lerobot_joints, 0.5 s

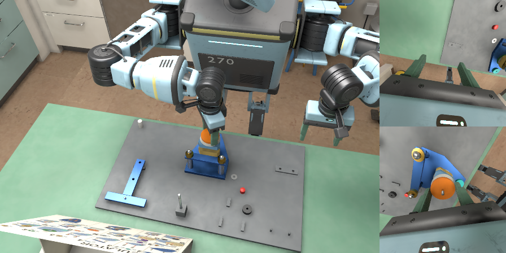R joints 121 20 -90 109 -82 91 147, 405 -32 1020, 0 -1 -100, -85 -53 1, 57. L joints 131 60 -90 119 -74 99 -121, 411 278 1084, -1 0 -100, -1 -100 0, 78. Torso joints 440. Base. Camera 1042 96 1843, -61 -18 -77, -23 97 -5
{"right_j1.pos": 121.2, "right_j2.pos": 19.9, "right_j3.pos": -89.8, "right_j4.pos": 109.4, "right_j5.pos": -81.5, "right_j6.pos": 90.8, "right_j7.pos": 147.5, "right_grip.pos": 52, "left_j1.pos": 131.1, "left_j2.pos": 59.8, "left_j3.pos": -90.4, "left_j4.pos": 118.5, "left_j5.pos": -73.9, "left_j6.pos": 99.4, "left_j7.pos": -120.8, "left_grip.pos": 71, "t1.pos": 439.8, "forward.pos": 0.0, "left.pos": 0.0, "turn_left.pos": 0.0}

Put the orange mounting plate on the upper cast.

{"right_j1.pos": 121.3, "right_j2.pos": 19.9, "right_j3.pos": -89.7, "right_j4.pos": 109.4, "right_j5.pos": -81.4, "right_j6.pos": 90.9, "right_j7.pos": 147.5, "right_grip.pos": 65, "left_j1.pos": 131.2, "left_j2.pos": 59.8, "left_j3.pos": -90.4, "left_j4.pos": 118.5, "left_j5.pos": -73.9, "left_j6.pos": 99.4, "left_j7.pos": -120.8, "left_grip.pos": 71, "t1.pos": 439.8, "forward.pos": 0.1, "left.pos": 0.0, "turn_left.pos": 0.0}
